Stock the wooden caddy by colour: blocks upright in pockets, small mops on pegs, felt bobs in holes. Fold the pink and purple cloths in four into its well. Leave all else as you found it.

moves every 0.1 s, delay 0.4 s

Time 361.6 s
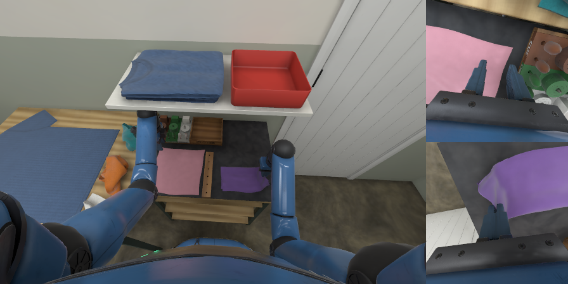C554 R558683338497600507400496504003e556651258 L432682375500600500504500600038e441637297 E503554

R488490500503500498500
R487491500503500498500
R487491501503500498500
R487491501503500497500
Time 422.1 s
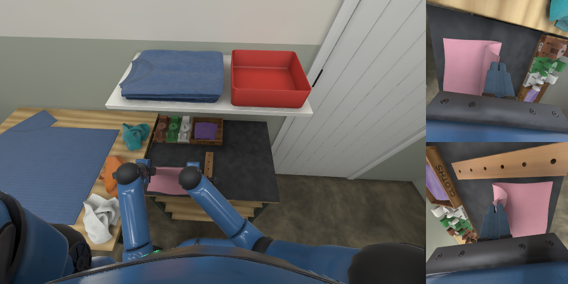C554 R478678335493586550497550413003e540650256 L429678338496586550503450586002e451651234 E503554

R500508492500499502500 L500508492500499501500
R499508493 L500507492
R499508493500499501500 L499507492500500501500
R500507493500499502500 L499508492501499502500
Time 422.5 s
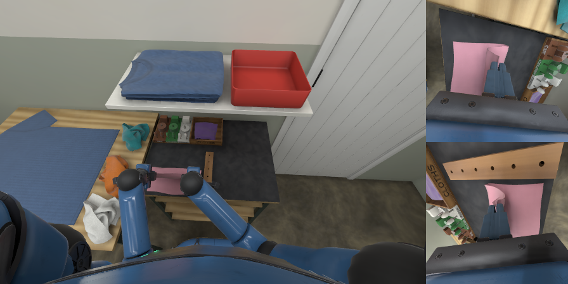C554 R478681332491586550497550414003e543651253 L429681334494586550503450586002e452650229 E503554

R500507492500499502500 L499508491
R499508492500499502500 L499507491500499501500
R499507493 L499508492500499501500
R500508492500499501500 L500508492
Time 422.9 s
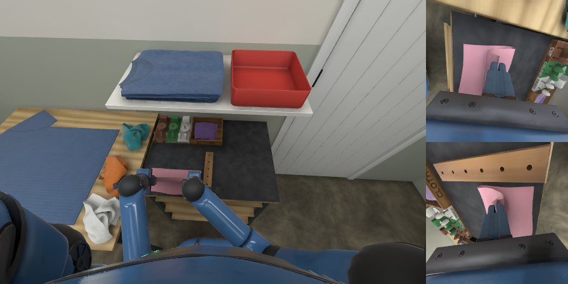C554 R477684329488586550497550414003e545651251 L428684331492586550503450586002e453650226 E503554

R500508492 L499508492500500501500
R499507493500500501500 L499507491
R499507493500500501500 L499506492500499501500
R500506493500499501500 L500506493
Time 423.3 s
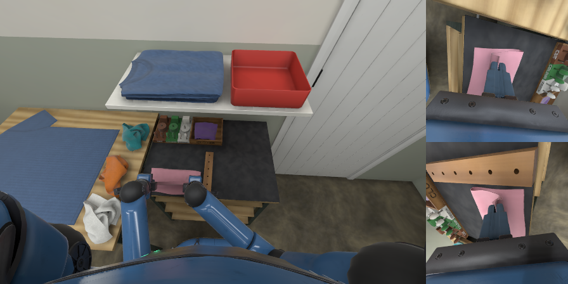C554 R477687326486585550496550413003e548652249 L428687328490586551503449586002e454648221 E503554

R500505495 L500505495
R500503497 L499503496
L499502498
hold
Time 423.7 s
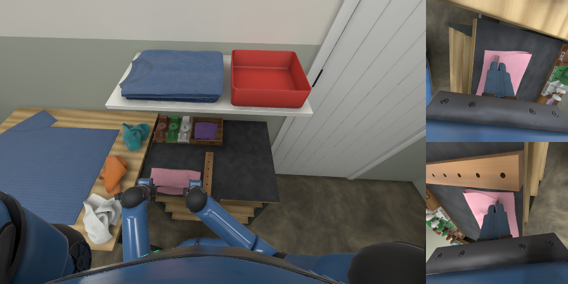C554 R477691323484585550496550414003e550652247 L428691324488586550503450586002e455647217 E503554

R500500500
hold
R500500500500500500513 L500499500500500500513
hold
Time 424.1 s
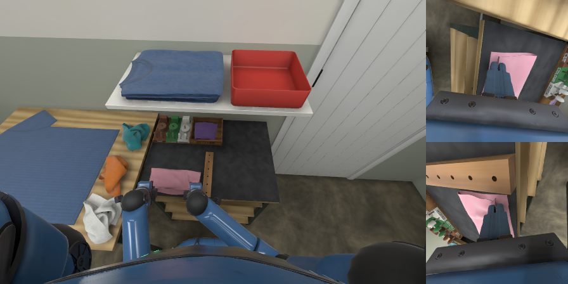C554 R477692321483585550497550413003e551652246 L428692322488586550503450586002e456646216 E503554

hold
L500500500
hold
hold
hold
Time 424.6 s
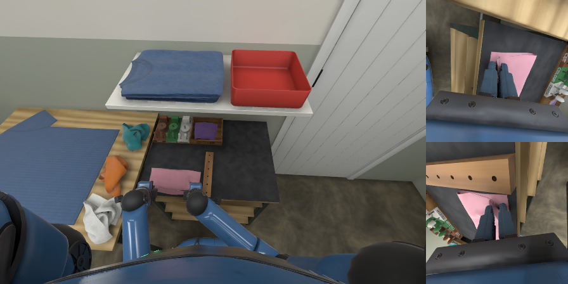C554 R477693321483585550497550413016e551652246 L428692322488586550503450586015e456646216 E503554

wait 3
R500497498 L500497498
R501494497 L501494497
R501493496499500500500 L501493496499500500500
R501493496 L500494496
R501493496499500500500 L500493497499500501500
R501494496499500500500 L501493497
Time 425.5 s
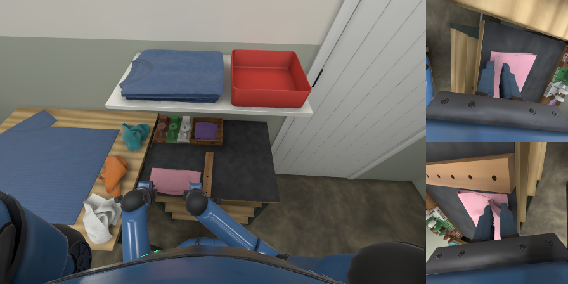C554 R477692321483585550497550414016e552652245 L428692322488586550503450586015e456646215 E503554

R500494496499500500500 L501494496499500500500
R501493496499500500500 L500493497498500499500
R502493499498500500500 L500493499497500499500
R502493501496500500500 L500493502497501500500
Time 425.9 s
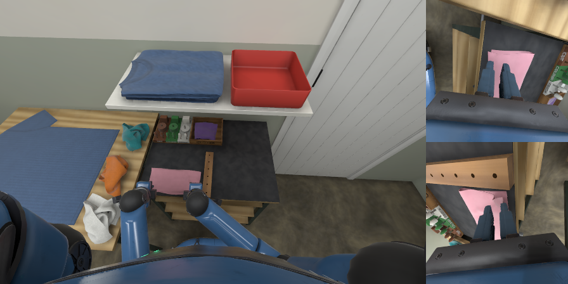C554 R478689319483586549497549413016e552652245 L428689320487586549503451587015e456646215 E503554

R502492502495500500500 L500492503495501499500
R503490503495500501500 L499491504494500499500
R503489503494500501500 L499490504494500499500
R503490503494500500500 L499490504494501499500
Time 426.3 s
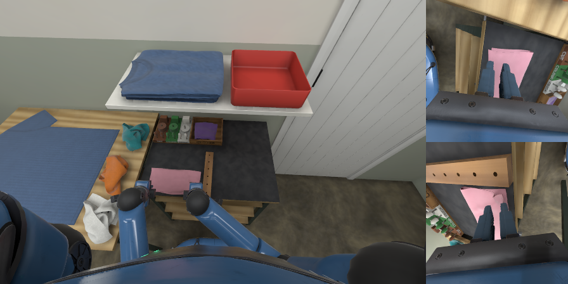C554 R478685319484587547495547412016e551652245 L428685321489588547505454588015e454645217 E503554

R503492502495500500500 L499490503495501499500
R502493502496500500500 L500492502496501499500
R501496501 L500496501
L500499501499500500500
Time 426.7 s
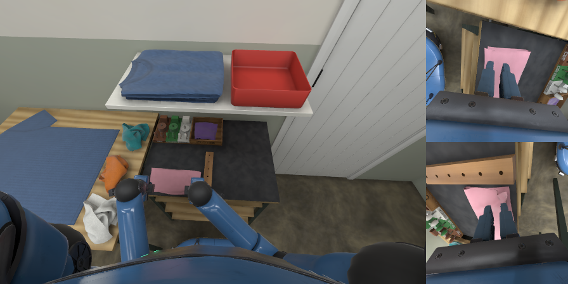C554 R480681319482591538497538407016e549652248 L428681321490592538503462592015e453649224 E503554

hold
hold
R504499500499500501500 L500500501499497499500
R508498501498500502500 L499500502499494498500
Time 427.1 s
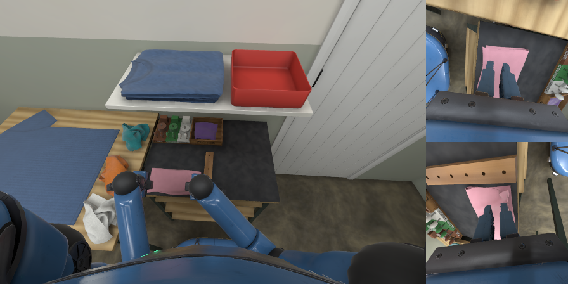C554 R480679320482592534497534406016e547652250 L428679322491593535504465594015e452650228 E503554

R512498502498500502500 L499500503498491497500
R515498502497499503500 L498500504498488495503
R518497503496499504500 L498500505497486494500
R520496504496499504500 L498500505497484494504
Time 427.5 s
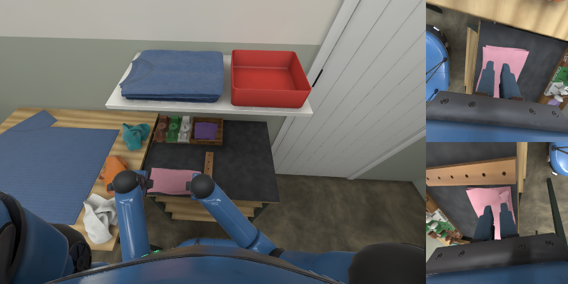C554 R481679320481592534496534406016e548652250 L428679322491594533501466594015e452650229 E503554

R521496503496499504500 L498499505497484495500
R521497503496499504500 L499500505496484495505
R521496504497499504500 L499500505496484494500
R521496504497499504500 L498499505497484494500
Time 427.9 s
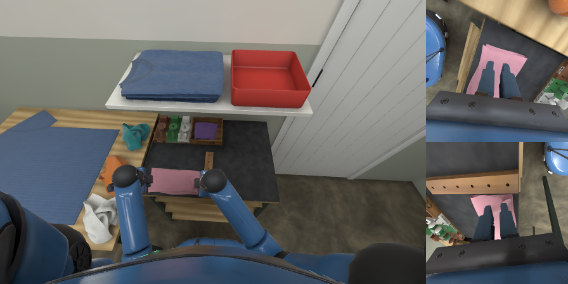C554 R488678321476593529496528404016e550652248 L427679324492596529480470593015e451651234 E503554

R520497503496499504500 L498499505497484494500
R520497503496499504500 L499500506497484494503
R521497503496499505500 L499500506497484494500
R521498503496499505500 L498499505497484494500
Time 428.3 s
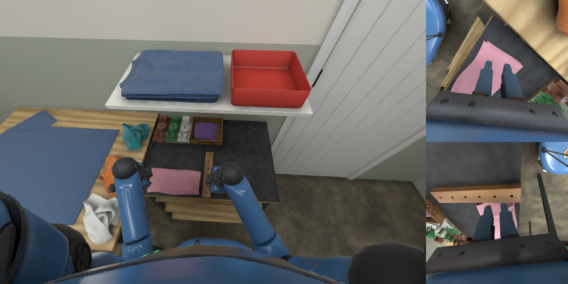C554 R498676323470592523496523403016e553652246 L426679326494597522455478587020e449652241 E503554

R521499504497500504500 L499500505496484494500
R521500504497500504500 L499501505496484495500
R521500503497499504500 L499501505497484496500
R521500504497499504500 L499503505497484496504
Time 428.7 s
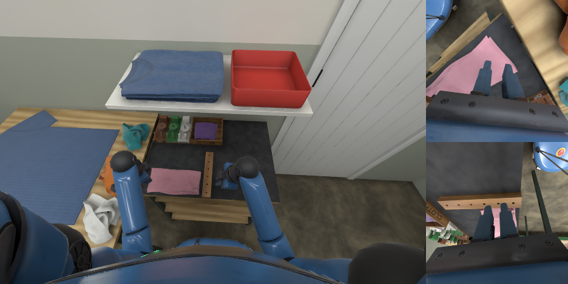C554 R507675324463591517496516401016e554652245 L425679329499599517434487574023e447652247 E503554

R521501504498500505500 L498504505496484497500
R521502504498500505500 L498505505496484498505
R521502503497500504500 L499505505496484498500
R521501504497500504500 L499506504496483498507
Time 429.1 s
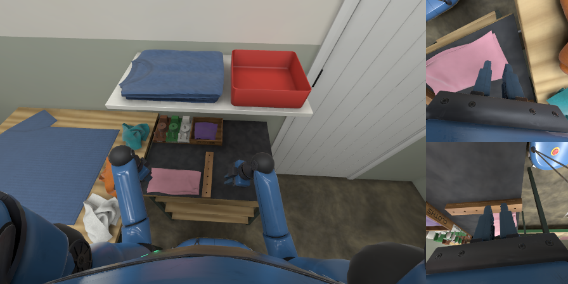C554 R517675326456589512496511401016e555652246 L425680331503599511415497553023e445652254 E503554

R521501504498500504500 L499505504496483498500
R521501504498500505500 L499505505496483498508
R520502503497499505500 L499506505496484497500
R520502503497499504500 L499507504496485498500
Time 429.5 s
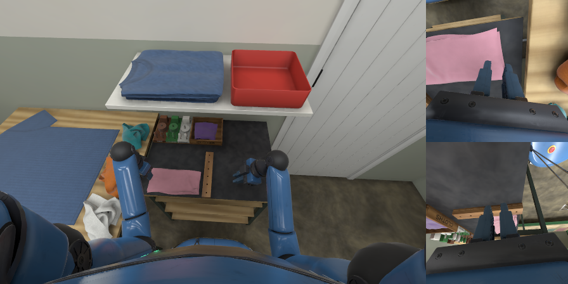C554 R525675328450586509495507400016e555652247 L424682333504600506406502533023e444652257 E503554

R519501503498500503500 L500511503497490499500
R517501503498500503500 L500514501499495499500
R514501502498500503500 L500513500
R510500502499500502500 L500509500
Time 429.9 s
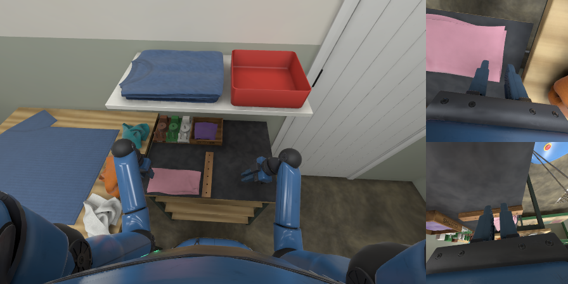C554 R534676330444582505496503400016e556652251 L424685335507600501401507508031e443651261 E503554

R505500501 L500505499
hold
hold
hold
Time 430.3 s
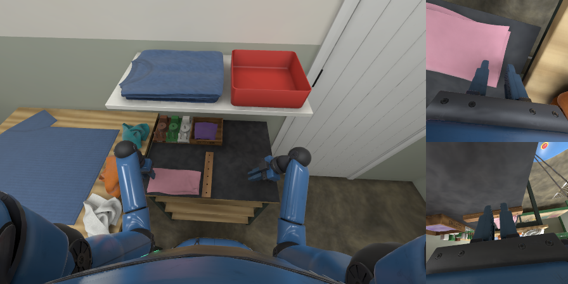C554 R541677331440580503496500400016e558651254 L424690336508600500400508500031e443651262 E503554

L500503500
L500507500
L500508500
L500507500
L500505500
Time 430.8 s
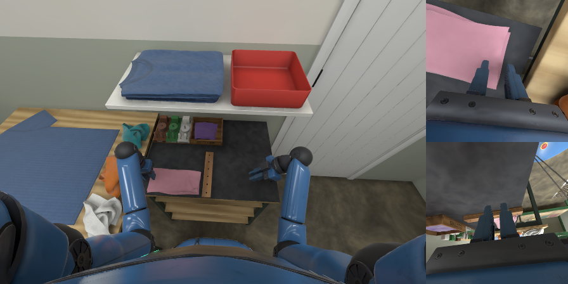C554 R542677331440580502496500400016e558651255 L424691336508600500400508501031e443651261 E503554

L500504500
L500503500
L500502500
L500502500
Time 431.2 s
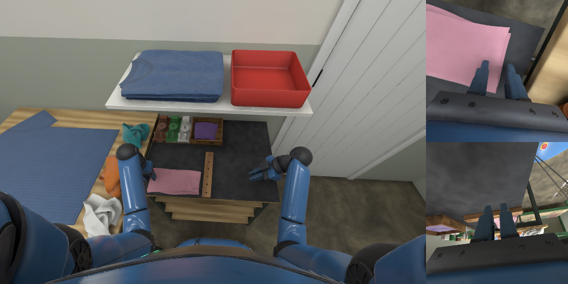C554 R542677331440580502496500400016e558651255 L424694336508600500400508501031e443651261 E503554

L500502500
hold
hold
L500501500500500500496
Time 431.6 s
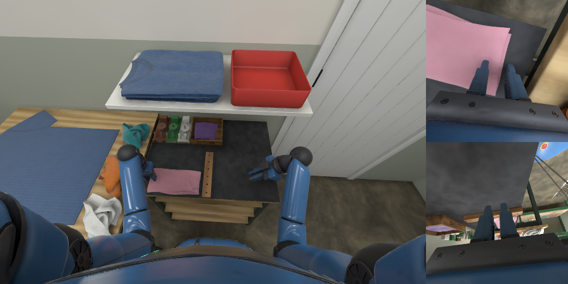C554 R542677331440580502496500400016e558651255 L424696336508600500400508501031e443651261 E503554

L501501500
L501501500500500500492
L502501500
L503501500500500500495
L503501500
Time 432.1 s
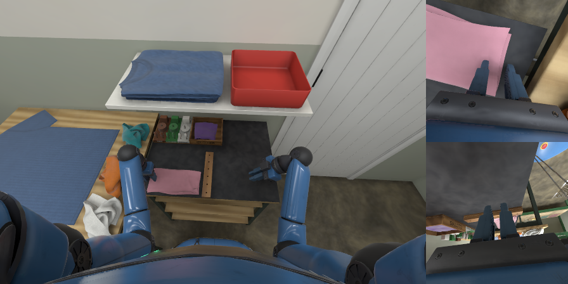C554 R542677331440580502496500400016e558651255 L424696336507600500400507501031e443651261 E503554

L503501500500500500495
L503501500
L503501499
L503501499
